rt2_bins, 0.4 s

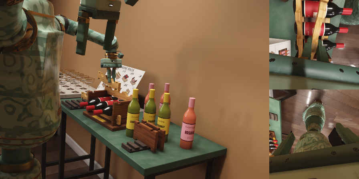R 277 -268 451, -9 12 -99, -48 -88 -6, 110. L 329 554 224, 9 -21 -97, -91 -41 1, 14. Base. Camera 319 -959 495, 9 98 -20, 99 -8 9

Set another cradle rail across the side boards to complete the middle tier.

0 128 128 128 128 128 128 0 128 122 129 127 128 129 255 128 128 128
